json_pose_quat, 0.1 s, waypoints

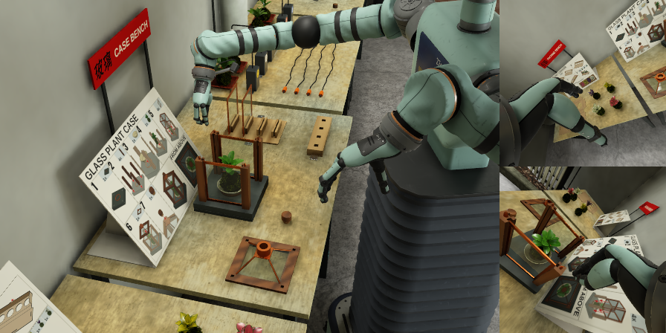R 602 -224 201, 0 0 -100, 36 93 0, 0, tips 11 38 102, 19 42 105, 3 41 105. L 353 406 452, 0 0 -100, -100 0 0, 81, tips 13 10 103, 18 -89 104, 3 -89 105. Base. Camera 560 1046 1007, -5 -79 -61, -100 8 -2
{"right": {"position": [0.602, -0.224, 0.201], "rotation": [0.002, -0.183, -0.983, 0.000], "gripper": 0.000, "thumb": [0.011, 0.038, 0.102], "index": [0.019, 0.042, 0.105], "middle": [0.003, 0.041, 0.105]}, "left": {"position": [0.353, 0.406, 0.452], "rotation": [0.001, 0.707, -0.707, 0.001], "gripper": 0.081, "thumb": [0.013, 0.010, 0.103], "index": [0.018, -0.089, 0.104], "middle": [0.003, -0.089, 0.105]}, "base": [0.000, 0.000, 0.000]}

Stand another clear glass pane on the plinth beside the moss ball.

{"right": {"position": [0.601, -0.224, 0.195], "rotation": [0.001, -0.182, -0.983, -0.001], "thumb": [0.012, 0.038, 0.103], "index": [0.019, 0.041, 0.105]}, "left": {"position": [0.354, 0.406, 0.452], "rotation": [0.000, 0.707, -0.708, 0.000]}, "base": [0.000, 0.000, 0.001]}
